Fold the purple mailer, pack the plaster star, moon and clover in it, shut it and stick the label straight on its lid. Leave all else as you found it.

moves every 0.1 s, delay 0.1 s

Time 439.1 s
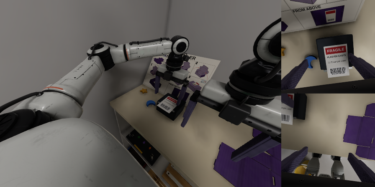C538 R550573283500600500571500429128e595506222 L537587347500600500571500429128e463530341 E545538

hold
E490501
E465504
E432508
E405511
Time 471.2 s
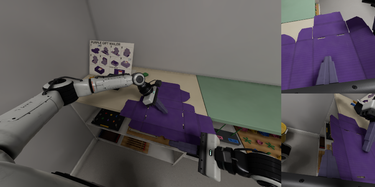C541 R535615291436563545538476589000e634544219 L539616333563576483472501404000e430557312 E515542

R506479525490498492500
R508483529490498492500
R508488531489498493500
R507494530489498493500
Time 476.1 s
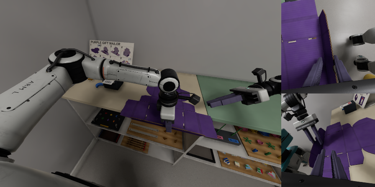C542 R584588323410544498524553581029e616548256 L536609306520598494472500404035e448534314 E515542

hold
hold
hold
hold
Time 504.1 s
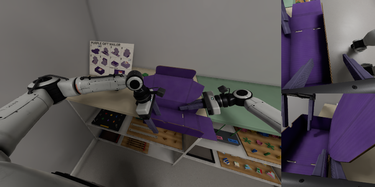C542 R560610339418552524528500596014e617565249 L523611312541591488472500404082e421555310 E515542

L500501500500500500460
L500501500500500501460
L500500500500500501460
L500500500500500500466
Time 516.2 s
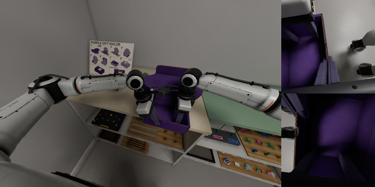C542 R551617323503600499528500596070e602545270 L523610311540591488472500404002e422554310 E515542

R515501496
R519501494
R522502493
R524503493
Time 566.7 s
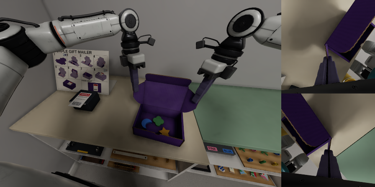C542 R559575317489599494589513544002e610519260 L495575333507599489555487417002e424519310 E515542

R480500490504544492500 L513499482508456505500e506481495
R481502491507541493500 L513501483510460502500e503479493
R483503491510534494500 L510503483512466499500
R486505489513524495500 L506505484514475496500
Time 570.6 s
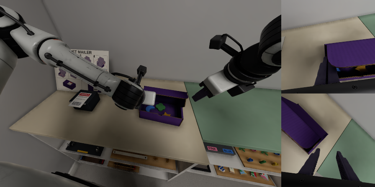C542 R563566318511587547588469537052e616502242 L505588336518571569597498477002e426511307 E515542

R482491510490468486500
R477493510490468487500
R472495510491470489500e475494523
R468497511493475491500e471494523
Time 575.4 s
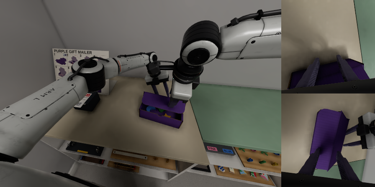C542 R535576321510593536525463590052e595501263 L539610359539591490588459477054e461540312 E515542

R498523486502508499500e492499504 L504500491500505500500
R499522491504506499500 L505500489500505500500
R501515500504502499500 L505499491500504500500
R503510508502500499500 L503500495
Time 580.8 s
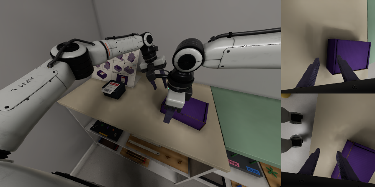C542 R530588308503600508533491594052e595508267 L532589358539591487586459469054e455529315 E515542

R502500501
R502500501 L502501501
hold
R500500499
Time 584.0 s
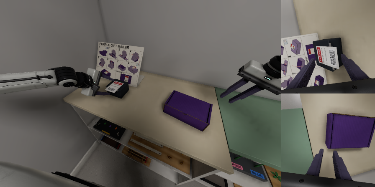C542 R603581327488596525424475560030e627523237 L453595368531569566471573438082e375534276 E515542

L501500503
L500499500
hold
L500500500500500500460
L500500500500500500460
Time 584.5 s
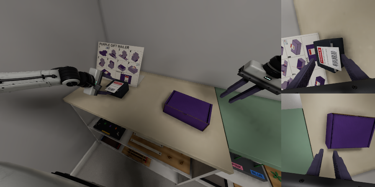C542 R603581327488596525424475560030e627523237 L454595370531568566472573438082e376533278 E515542

L500500500500500500460
L500500500500500500460
L501497504502500500460
L501502502500500500460
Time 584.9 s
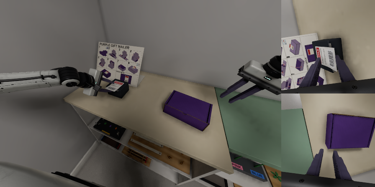C541 R603581327488596525424475560030e628523237 L453595369531568566472573438042e376533278 E515542

L500500500500500500460
L499499500500500500476
L500500500
hold
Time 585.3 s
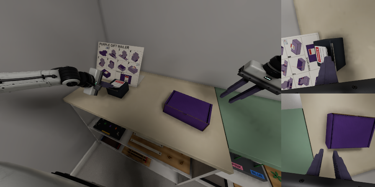C542 R603581327488596525424475560030e627523237 L454595370531568567472573438000e376533278 E515542

L500499499
L500492500e500494499
L501482502
L503468506
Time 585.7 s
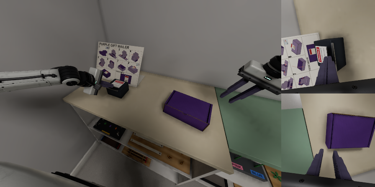C542 R603581327488596525424475560030e627523237 L454594370530568566471573438000e376532278 E515542

L506460510
L512460509
L519465505501501500500
L531478496
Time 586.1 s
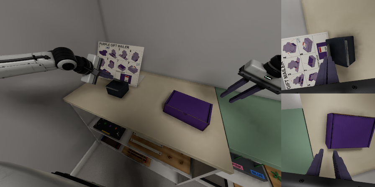C542 R603580327488596525424475560030e627523237 L456578373531569566472573438000e378527280 E515542

L541491488501501499500e517485517
L547499483501502499500e520485519
L548500481501502499500e523486520
L549501481501502499500
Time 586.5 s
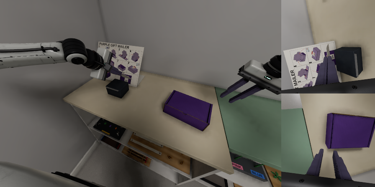C542 R603581327488596525424475560030e627523237 L473572369533567566471574439000e386521288 E515542

L549501481502503499500
L549501482
L549501481501502499500e538488521
L549500481501503499500
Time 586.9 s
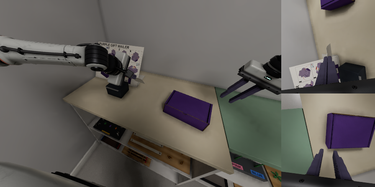C542 R603581327488596525424475560030e627523237 L495572361535566567470576442000e399516298 E515542

L549501481
L549501482501502499500
L549500482501503499500
L548500482501503499500e546494509
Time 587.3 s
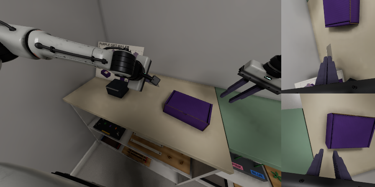C542 R603581327488596525424475560030e627523237 L517573352538564567469577444000e418512306 E515542

L549501481501502499500
L549500481502502499500
L549501481502503499500
L548500482
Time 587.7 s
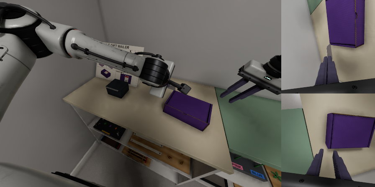C542 R603581327488596525424475560030e627523237 L539573344541563567468578446000e439511309 E515542

L548500481501502499500e547501494
L549501481501503499500e546501491
L546502482501503499500
L535509487
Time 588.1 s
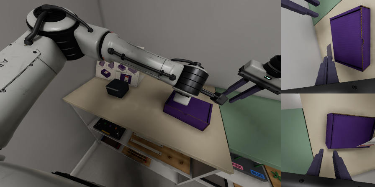C542 R603581327488596525424475560030e627523237 L560573336543561566466579449000e460512307 E515542

L522516492501501499500
L510512496
hold
hold
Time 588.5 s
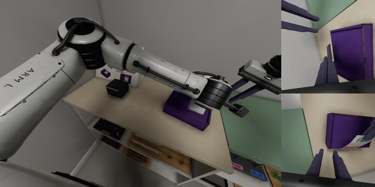C542 R603581327488596525424475560030e627523237 L571578332545560566466580450000e471516305 E515542

hold
hold
R492503506499499497500 L498497497
R484506513498499494500 L496497494
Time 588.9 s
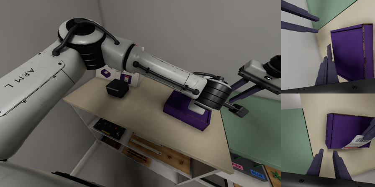C542 R603581327488596525424475560030e627523237 L571578332545560566466580450000e471516305 E515542

R480507516498499492500 L496504496
R481507515498500492500 L498513498
R482508515498500493500e481491525 L497517494
R481508515498499493500e480494525 L494515490
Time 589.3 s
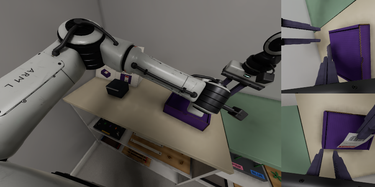C542 R595583333498598522422485560030e621521247 L570580330545560566466580450000e471517305 E515542

R481506515498499493500e478496526 L493515490
R481508514498499493500 L494515492
R482510511498500494500 L496516494
R483512508499500496500 L496517495e503505500
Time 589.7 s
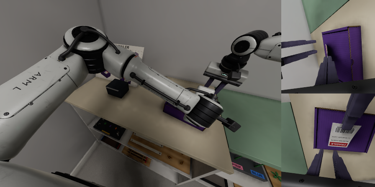C542 R587587340508598518420496559030e612519258 L567587326545560566466580450000e471520306 E515542

R484515505 L498516496
R484517502 L499514497
R489516500 L499509498
R496514500
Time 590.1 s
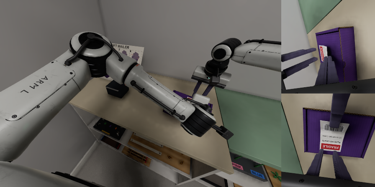C542 R579593342512598517420499560030e606521264 L566594324545560566466580450000e472523306 E515542

R500513499
R500513499
hold
R500503500
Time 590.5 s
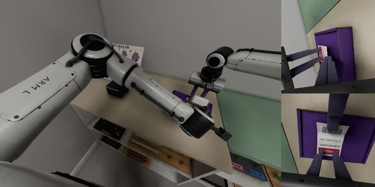C542 R578599342512598518420499560030e606524265 L566594324545560566466580450000e472523306 E515542

hold
hold
L500500500500500500510
L500500500500500500509
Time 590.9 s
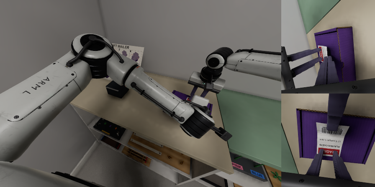C542 R578599342512598518420499560030e606524265 L566594324545560566466580451000e472523306 E515542

hold
hold
hold
hold
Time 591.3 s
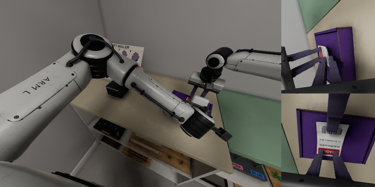C542 R578599342512598518420499560030e606524265 L566594324545560566466580451008e473523306 E515542

L498497497
L493491490
L487492481
L483500473
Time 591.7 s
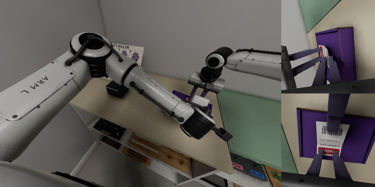C542 R578599341511598517420499559030e606524265 L565593323545560567467580451008e472522306 E515542

L485510475
L491521488
L498528498e507514500
L503531505e507517500
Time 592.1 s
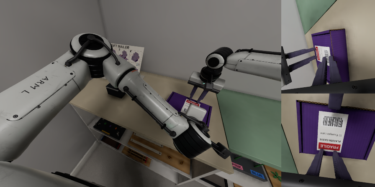C541 R578599342512598517420499560030e606524265 L559597314545560566466580451008e472524307 E515542

R498504496 L504526506e505514500
R491505487e504497496 L502518504
R487505480e505493494
R486506478 L501516503
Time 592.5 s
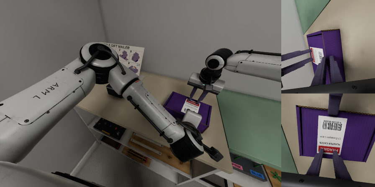C541 R577599340512598518420499559030e608523265 L560602315546557568468582453011e475528307 E515542

R485506478
R485506477
R484506477
R485506477
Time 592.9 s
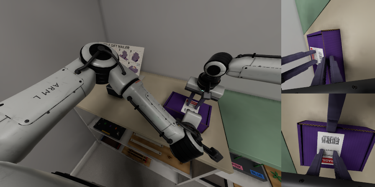C541 R571600331513597519419499559030e610521262 L560602315547557568468582453011e475528307 E515542

R488506482
R494506490
hold
hold
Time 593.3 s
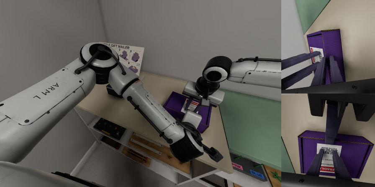C541 R566600324512597519419499559030e611520260 L560602315547557568468582453011e475528307 E515542

hold
L500507500
L497498496
L492489488
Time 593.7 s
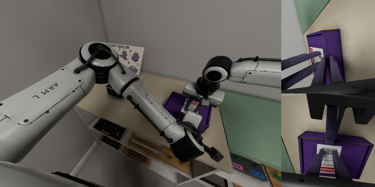C541 R565600323512598518420499559030e611520260 L560602315546558567467581452011e474528307 E515542

R500504499 L487482483
R500499499 L483483490
R499494499 L482487501
R498493498 L481490506
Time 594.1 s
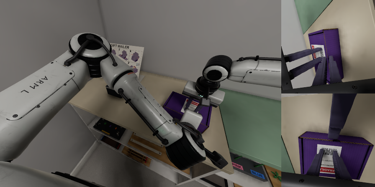C542 R565599323512598517420499559030e610520260 L553596309545560566466580451008e471523307 E515542

R496498494 L481490506e480487504
R497505495 L482490506
R499509499e498500502 L483491505
R500507500 L489495503
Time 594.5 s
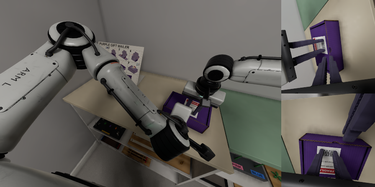C542 R564599321512598518420499560030e611520259 L545591312545560566466580451008e462518309 E515542

hold
hold
hold
hold
